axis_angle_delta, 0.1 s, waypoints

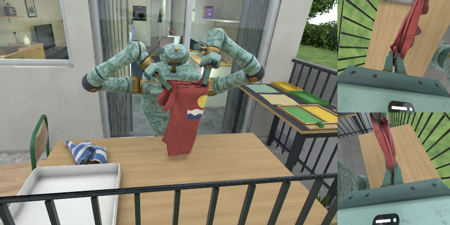R 478 -45 1166, 20 70 -69, 98 -8 20, 5. L 473 114 1191, 43 -25 -87, -90 -19 -39, 7. Base. Camera 1360 -95 1461, -90 6 -43, 4 100 4

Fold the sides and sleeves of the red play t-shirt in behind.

right position: 0.1 -0.5 0.8; rotation: -0.76 -0.54 -0.38 2.0; gripper: 0.2
left position: -0.1 0.2 0.0; rotation: 0.57 -0.12 -0.81 1.2; gripper: 0.7
base: 0.0 0.1 0.0
